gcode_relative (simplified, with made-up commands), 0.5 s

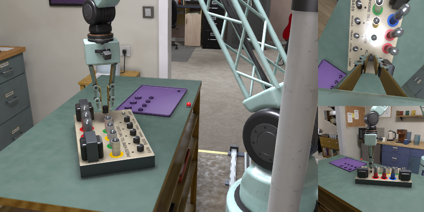R 713 -196 120, 0 0 -100, 69 72 0, 21. Base. Camera -98 750 595, 48 -80 -37, -86 -52 -1

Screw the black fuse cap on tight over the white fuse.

G91 G1 X-0.2 Y0.1 Z-9.0 A0.0 B0.0 C0.0 S15.6
